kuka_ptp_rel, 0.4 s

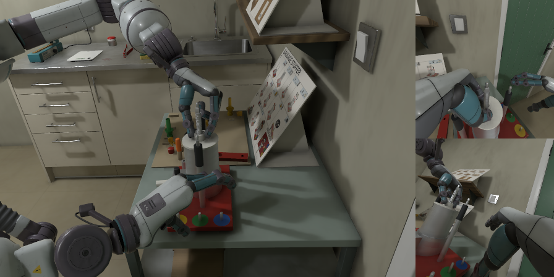R joints 85 67 -68 104 37 2 48, 823 -255 974, 54 51 -67, 63 28 72, 119, tips 21 -14 152, 30 130 154, 6 130 154. L joints 134 35 -109 100 74 -33 79, 810 -58 1046, -6 -53 -85, -99 16 -3, 10, tips 23 -36 153, 24 -77 155, 9 -56 78. Torso joints 409. Base. Camera 875 -734 1419, -6 86 -51, 100 4 -6

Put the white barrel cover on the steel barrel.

L: PTP_REL {A1 -0.03, A2 -0.02, A3 0.09, A4 -0.11, A5 0.16, A6 -0.05, A7 -0.19}
L: GRIP(12.6)
L: SET_thumb({thumb_x -1.0, thumb_y 11.4, thumb_z 2.3})
L: SET_index({index_x -1.3, index_y -11.5, index_z 2.5})
